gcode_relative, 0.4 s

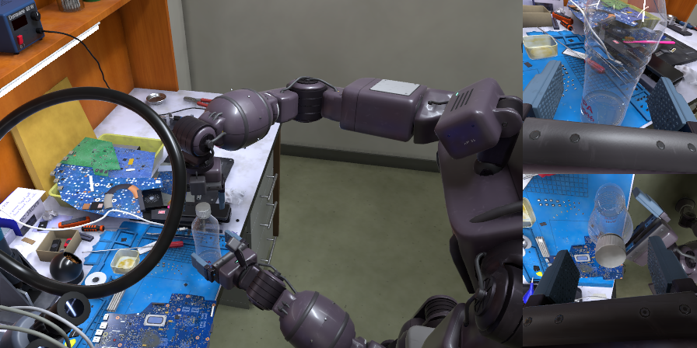R 746 -37 216, 0 -1 -100, -96 -28 0, 76. L 725 -21 82, 85 -52 1, -52 -85 0, 94. Camera 441 698 883, 18 -78 -60, -98 -21 -1

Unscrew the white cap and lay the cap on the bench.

T1 G91 G1 X-0.4 Y0.6 Z-13.7 A0.1 B0.2 C0.0 S67.4
T2 G91 G1 X20.0 Y-13.8 Z-1.4 A0.0 B0.0 C0.0 S82.0
